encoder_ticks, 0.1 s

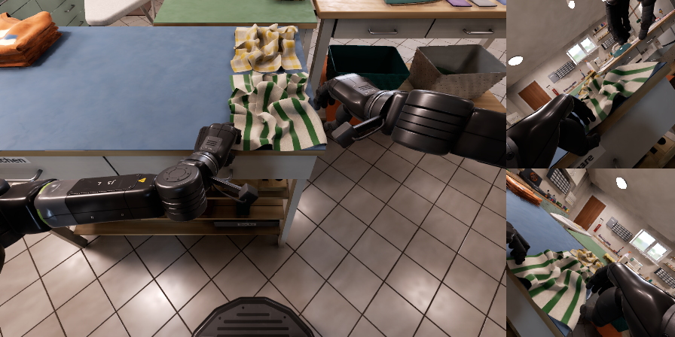R joints 90 61 -86 129 32 -55 67, 509 -153 956, 40 14 -91, 85 31 42, 30, tips 15 24 124, 21 69 125, 4 70 125, -13 70 122, -27 72 109. L joints 65 39 -84 126 -5 -73 80, 493 47 863, 52 -14 -85, -82 22 -53, 24, tips 15 -29 124, 21 -68 126, 4 -69 125, -13 -64 122, -28 -66 110. Torso joints 229. Base. Head 0 49. Camera 120 -1 1306, 58 0 -81, 0 -100 0
3067,2740,1067,3518,2413,1425,2808,30,15,24,124,21,69,125,4,70,125,-13,70,122,-27,72,109,2784,2487,1088,3485,1989,1217,2963,24,15,-29,124,21,-68,126,4,-69,125,-13,-64,122,-28,-66,110,229,0,0,2048,2047,2602

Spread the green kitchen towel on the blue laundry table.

3068,2740,1067,3518,2413,1425,2808,30,15,25,124,21,70,125,4,70,125,-13,70,122,-27,72,109,2783,2487,1087,3490,1991,1211,2961,18,15,-30,125,21,-63,125,4,-64,125,-12,-64,122,-28,-66,109,229,0,0,2048,2047,2602
